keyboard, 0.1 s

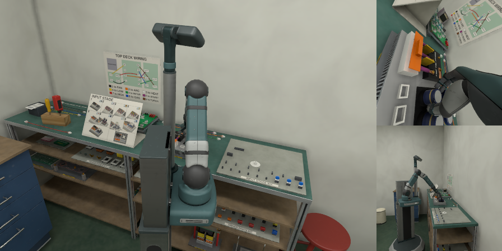R 31 766 1346, 29 94 16, -44 -2 90, 40, tips 15 19 125, 24 74 126, 7 74 126. Base. Camera 867, 2 45 89, 100 -4 0

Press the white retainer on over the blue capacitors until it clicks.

> r10 x2 thumb 0 3 0 middle 0 -1 0
